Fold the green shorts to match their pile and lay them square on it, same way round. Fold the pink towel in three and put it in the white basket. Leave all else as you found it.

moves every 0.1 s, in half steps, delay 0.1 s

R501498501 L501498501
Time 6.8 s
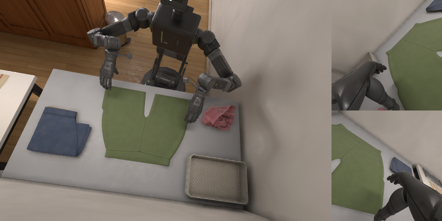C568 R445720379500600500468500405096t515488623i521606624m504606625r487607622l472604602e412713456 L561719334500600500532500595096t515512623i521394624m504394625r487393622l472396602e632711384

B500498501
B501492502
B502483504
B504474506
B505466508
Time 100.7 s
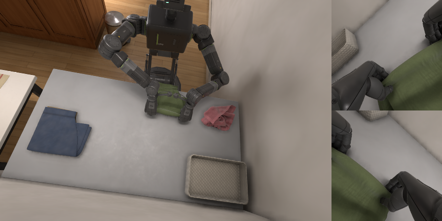C568 R510756347506597524491524403008t516528625i519553624m501550625r487549622l472549609e447670399 L556756340501597525521476595006t518468624i523445624m501448626r487450622l473449609e621725398

R496490501m504487494 L500488503499500499500t503460480m504515493r501503500
R497482503497500500500t505545479i499478490m504486494 L498482504497502500500m502516493r501503499
R497476503i499477490 L500476506t502458479i491515493m501517492
R498474504496498501500t505546478m504486493 L500474506497500500500i491516493
R500476506i498476489 L501474504497500500500
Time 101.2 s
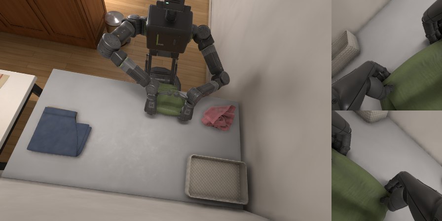C568 R510753347506597523492523403007t516529625i521552626m502550626r487548622l472549610e447669400 L557753340501597524521477595005t520467624i527446625m504448627r487451622l473451609e621724398

R500476506 L501476504497502500500i495522490
R500476503497500500500t504546477i498475488 L501476504497502500500t500461480i499524489
R500476506 L500476506497500500500
R500474508496500501500t505547477 L500474508496500501500i500524489
R501468516496500501500 L502468514494500500500t500461479
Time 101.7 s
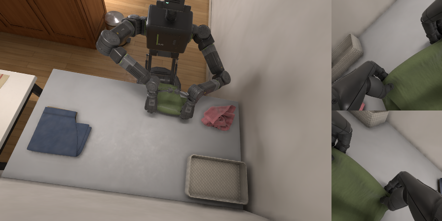C568 R510747348505598520492520402007t516529625i521552626m502550626r487548622l472549610e445665402 L557747341501598521522480595004t521464624i521443626m505448628r488452622l473451609e622722398

R502458520493500501500i497475488 L503460519493500501500
R502452523492500500500 L503452521491500502500
R502450523490500501500 L503448524491498502500
R503450524491500502500t505548476 L503448524491498502500
R503450524493500501500e497466521 L502450523493500501500
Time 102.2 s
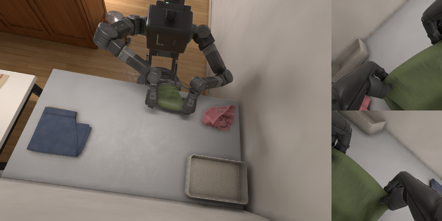C568 R510736353504599513492513401007t516528626i521551626m502550627r487548622l472549610e443658406 L557736346500599513522487597004t521464624i521443626m505448628r488452622l473451609e625719398

R503448521492500500500 L503450521493500501500
R503448521492500500500 L503448521491500502500
R502448523493500501500 L504448523491500502500
R502450523493500501500 L503448521491500502500
R502448520491500502500 L502448520493500501500
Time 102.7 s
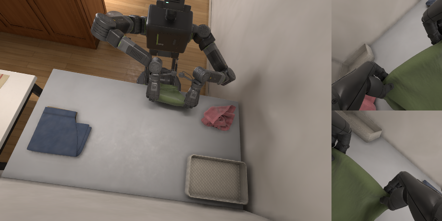C568 R511724358504600506492506400007t516529626i521551626m502550627r487548622l472549610e442650412 L558724351498600506522495597004t521464624i521443626m505448628r488452622l473451609e627714398

R502448520490500501500 L502448520493498501500i498525488
R502448520492502500500 L502446520493498501500e510468496
R502448520493500501500e499474525 L502448520493500501500e517456501
R502448520493500501500e500472527 L502448520491500502500e520450504
R502446520493500501500 L502446520491500502500e519448507
